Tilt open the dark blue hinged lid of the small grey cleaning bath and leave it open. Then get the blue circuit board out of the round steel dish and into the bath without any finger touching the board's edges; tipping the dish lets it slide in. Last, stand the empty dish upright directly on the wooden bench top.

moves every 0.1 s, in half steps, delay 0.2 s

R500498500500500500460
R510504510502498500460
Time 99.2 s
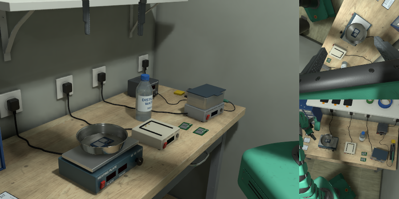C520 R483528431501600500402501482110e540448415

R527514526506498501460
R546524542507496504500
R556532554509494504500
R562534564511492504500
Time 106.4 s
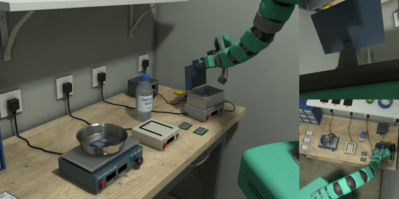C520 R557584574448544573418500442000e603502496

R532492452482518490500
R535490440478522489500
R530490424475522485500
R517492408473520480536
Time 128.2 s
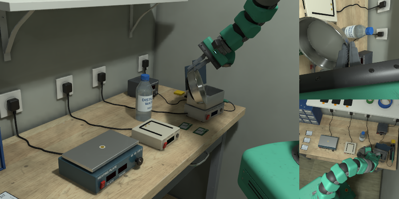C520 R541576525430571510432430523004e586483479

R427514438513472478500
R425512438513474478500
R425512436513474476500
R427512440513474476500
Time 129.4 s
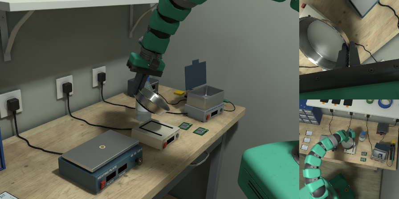C520 R493588492472596506413477457004e535492442

R434518493513474478500e461524531
R433512498514476480500e461534533
R437510499512476480500e458534534
R438512502512476482500e452540533
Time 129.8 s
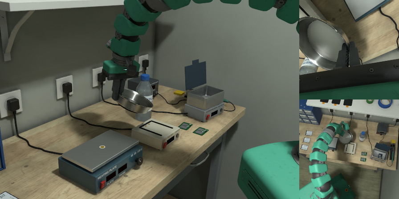C520 R477592489487599511422497438004e526496446

R440516502512478482500e448548526
R440522502514478480500e440556514
R442536502515476478500e430566504
R447556501514476480500e426574491
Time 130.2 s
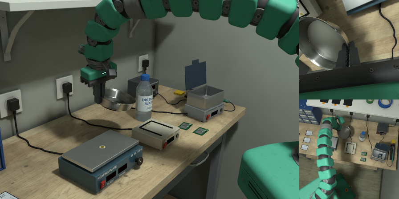C520 R464596489499598518434513426004e516505452

R455576501514478482500e427578479
R469588500511480484500e433578476
R482588498511484486500e451582480
R490574498508490489500e474578487
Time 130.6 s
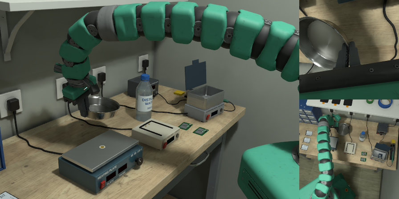C520 R453611489509596527451528418004e501521452

R494558499505494495500e487560495
R498542500
R500528498502498498500
R500512498
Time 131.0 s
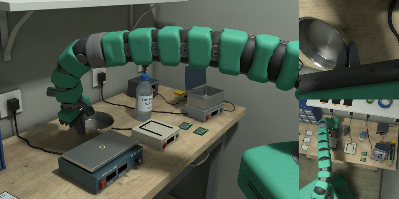C520 R450627489513594532459534416004e494537449

hold
hold
hold
hold
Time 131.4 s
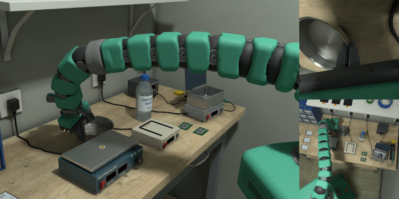C520 R450630489513594533459535416004e493542449

R502498500502500498500
R502502500502500498531
hold
R500500498500500500500
hold
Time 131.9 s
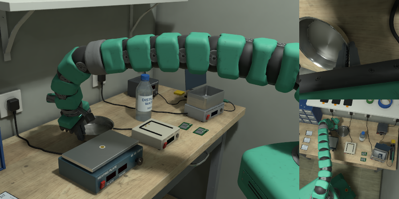C520 R450631489513593533459536416012e493542449

R500494498
R498476491
R497454483500500500540
R497434475500500500540
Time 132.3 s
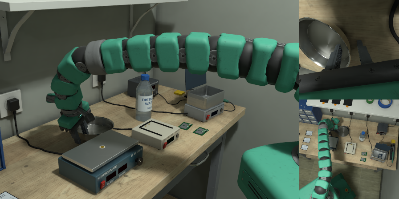C520 R450630489513593533459535416035e493542449

R503422468500500500515
R510416461
R519416457
R523428460
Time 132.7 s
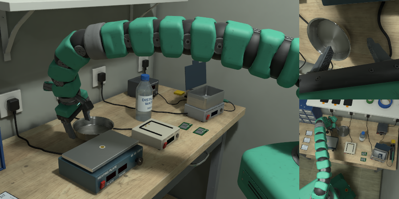C520 R450616483513593533460536416079e494530445

R517438469
R508464481
hold
hold
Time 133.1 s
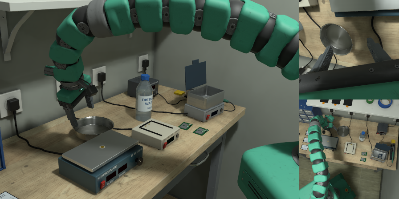C520 R455602476513593534459536416079e497514437

hold
hold
hold
hold
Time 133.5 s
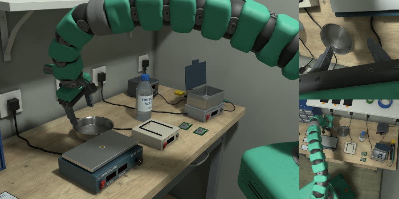C520 R454602476513593533460536416079e497512437

hold
hold
hold
hold
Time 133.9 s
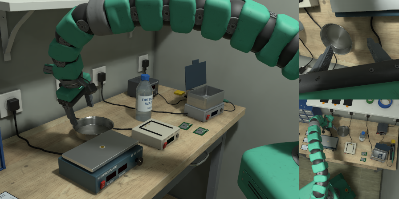C520 R454602476513593533460536416079e497513437

hold
hold
hold
hold
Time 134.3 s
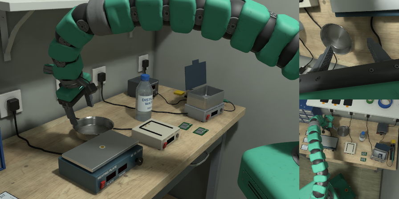C520 R454602476513593533460536416079e497513437

done
